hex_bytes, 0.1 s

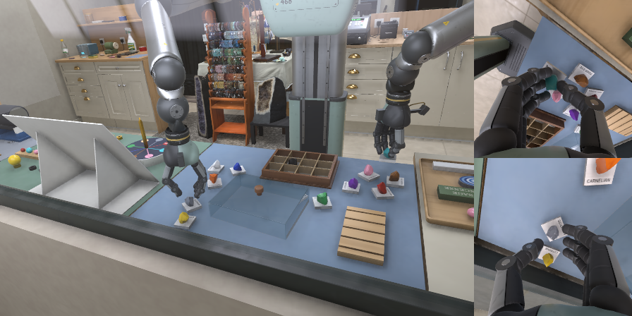R -177 447 714, -2 100 0, 98 1 17, 31, tips 0 -25 145, 23 23 147, 0 24 147, -23 23 147. L 415 436 825, -1 100 1, 5 1 -100, 15, tips 0 15 144, 23 -10 145, 0 -18 147, -23 -10 145. Base. Camera 1310, -4 45 89, 100 9 0

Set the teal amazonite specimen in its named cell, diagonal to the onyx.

800800800800800800BFE8008008008008008008008008008008008007067977F882E8067D0FFF800800800800800800800800800800800800800800800
